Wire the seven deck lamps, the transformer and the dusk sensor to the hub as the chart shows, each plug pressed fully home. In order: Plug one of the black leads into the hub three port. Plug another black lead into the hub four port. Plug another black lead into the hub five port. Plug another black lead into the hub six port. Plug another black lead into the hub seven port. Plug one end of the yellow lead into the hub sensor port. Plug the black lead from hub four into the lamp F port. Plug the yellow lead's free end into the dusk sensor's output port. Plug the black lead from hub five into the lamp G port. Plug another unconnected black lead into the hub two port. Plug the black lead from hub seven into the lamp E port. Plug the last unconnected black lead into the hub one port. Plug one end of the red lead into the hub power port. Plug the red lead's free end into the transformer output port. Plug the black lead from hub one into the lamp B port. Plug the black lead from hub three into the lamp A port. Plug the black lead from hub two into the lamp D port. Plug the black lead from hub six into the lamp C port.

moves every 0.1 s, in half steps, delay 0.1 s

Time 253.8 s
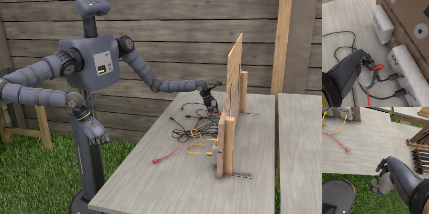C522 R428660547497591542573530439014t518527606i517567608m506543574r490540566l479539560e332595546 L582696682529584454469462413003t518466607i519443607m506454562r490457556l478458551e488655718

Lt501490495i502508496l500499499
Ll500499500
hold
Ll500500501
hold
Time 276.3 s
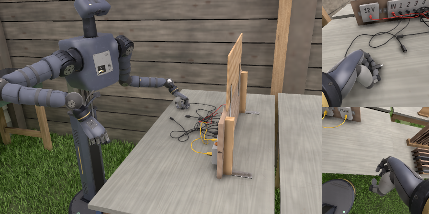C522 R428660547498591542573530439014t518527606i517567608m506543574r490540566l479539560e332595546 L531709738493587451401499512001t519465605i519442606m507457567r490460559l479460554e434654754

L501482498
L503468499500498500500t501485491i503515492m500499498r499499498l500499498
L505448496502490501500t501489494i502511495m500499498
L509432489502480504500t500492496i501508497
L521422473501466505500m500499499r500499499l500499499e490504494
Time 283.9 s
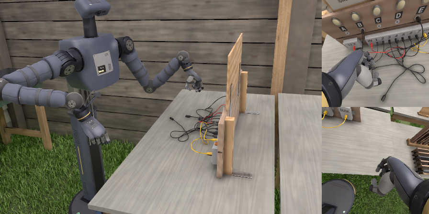C522 R428660547497591542573530439014t518527606i517567608m506543574r490540566l479539560e332595546 L541658685472591471404474510014t517473606i517433607m507457574r490460566l479461560e476659729

L426510491503550507500e490464580
L442510491501538505500e494468564
L462508494501526503500e497472547
L482504499499512502500e501484526
Le500494507
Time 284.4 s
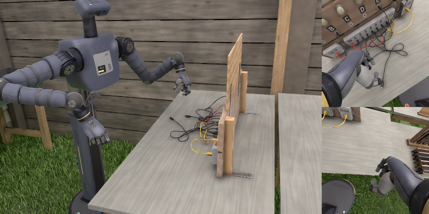C522 R428660547497591542573530439014t518527606i517567608m506543574r490540566l479539560e332595546 L523660683460591488417470546014t517473606i517433607m507457574r490460566l479461560e474650749

L500502500499500502500
hold
hold
hold
B501500504
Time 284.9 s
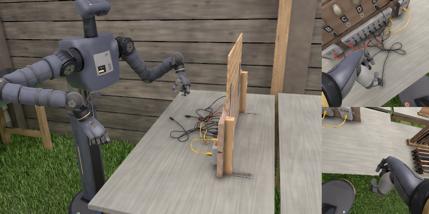C522 R428660547497591542573530439014t518527606i517567608m506543574r490540566l479539560e332595546 L523660683459591488418470548014t517473606i517433607m507457574r490460566l479461560e474649750

B503500513
B507500528
R504500500 L503500502 B511500542
B514501554
L503502502 B516501562
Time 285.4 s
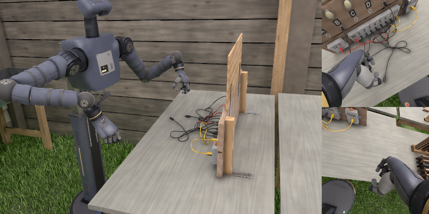C522 R440660549495591542578530445014t518527606i517567608m506543574r490540566l479539560e344595539 L523660691461591485414470541014t517473606i517433607m507457574r490460566l479461560e470649754

B518501568
B519501572
B519501573
R502500501 B518501570
B517501564
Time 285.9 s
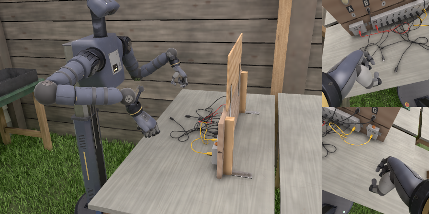C522 R482660561483591539590531469014t518527606i517567608m506543574r490540566l479539560e388594526 L522660722466591474406470515014t517473606i517433607m507457574r490460566l479461560e454649766

B515501556
B512501545
B508500532
R497498498 B505500518
B502500508
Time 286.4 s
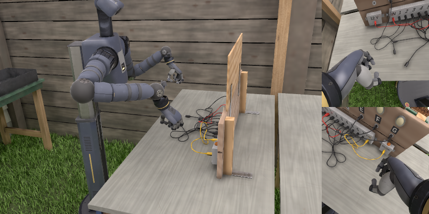C522 R506660575476591535594531485014t518527606i517567608m506543574r490540566l479539560e423593524 L517660740471591469405469499014t517473606i517433607m507457574r490460566l479461560e441649772

R497500498 L499498497 B500500510
B499500520
B500500532
B500500543
R502500504 L501502503 B500500553
